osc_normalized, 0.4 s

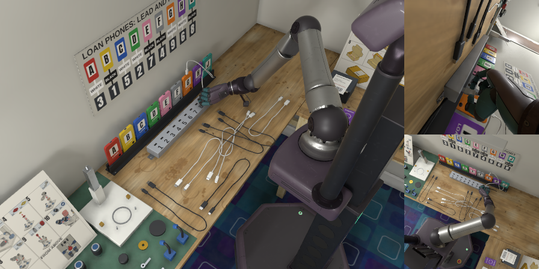R 641 -36 60, 94 15 -30, -17 98 -5, 4, tips 18 33 106, 22 60 108, 7 45 64, -10 43 56, -22 41 51. Base. Camera -175 811 1168, 45 -47 -76, -72 -69 0

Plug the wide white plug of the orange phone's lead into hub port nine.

[0.003, -0.010, -0.024, 0.006, -0.007, -0.084, 1.00, 0.004, 0.031, -0.023, 0.007, -0.031, -0.023, -0.003, 0.005, -0.008, 0.002, 0.001, -0.006, -0.004, 0.007, -0.009, 0.000, 0.000, 0.000]
